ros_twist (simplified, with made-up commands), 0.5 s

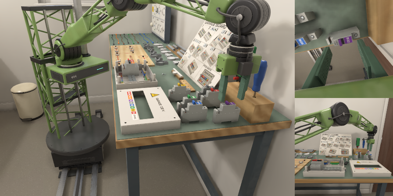R 1132 -91 90, 0 0 -100, 65 76 0, 55. Base. Camera 1290 -700 377, -57 69 -45, 78 63 0

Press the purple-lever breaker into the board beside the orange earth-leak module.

twist: {linear: {x: -0.002, y: 0.001, z: -0.047}, angular: {x: 0.00, y: 0.00, z: -0.02}}
gripper: {position: 0.056}
cmd_vel: {linear: {x: 0.000, y: 0.000}, angular: {z: 0.000}}
